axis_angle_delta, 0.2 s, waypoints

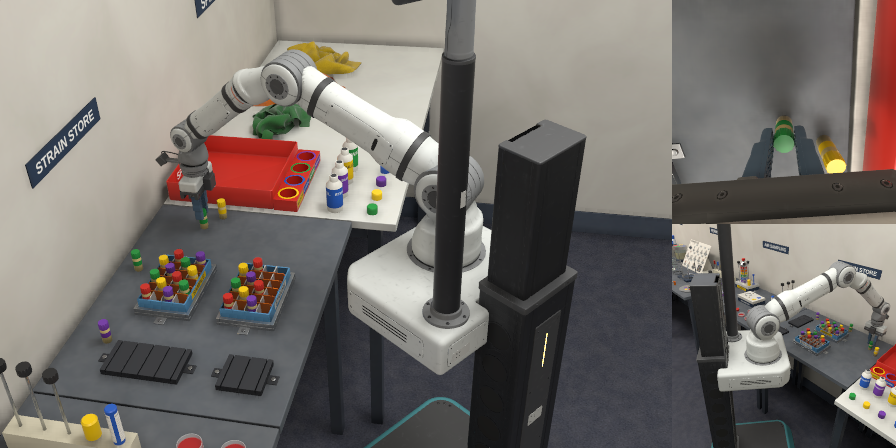R 703 210 50, 0 0 -100, 58 -81 1, 21. Base. Camera -846 1051 1190, 63 -52 -57, -66 -75 -4

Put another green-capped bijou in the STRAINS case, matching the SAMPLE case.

position: 0.0 0.0 0.4; rotation: 0.62 -0.57 0.54 0.9; gripper: 1.3
base: 0.1 0.0 0.0
